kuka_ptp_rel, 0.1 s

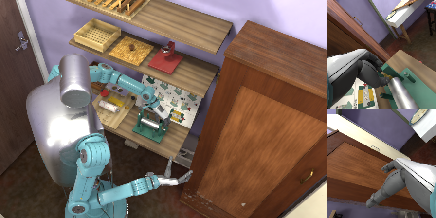R joints -26 3 24 132 40 -24 85, 396 -348 312, 87 48 14, 50 -81 -31, 96, tips 15 -12 123, 21 106 124, 4 106 125. L joints 59 23 -81 73 74 -37 -14, 514 26 120, 2 -9 -100, -52 85 -9, 26, tips 14 -25 123, 21 -66 125, 4 -66 125. Torso joints 486. Base. Camera -79 -838 1534, 36 53 -77, 87 -48 8

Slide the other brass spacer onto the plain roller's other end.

L: PTP_REL {A1 0.17, A2 2.85, A3 -0.18, A4 5.92, A5 -2.99, A6 -1.22, A7 3.95}
L: GRIP(26.5)
L: SET_thumb({thumb_x 0.0, thumb_y -0.4, thumb_z 1.0})
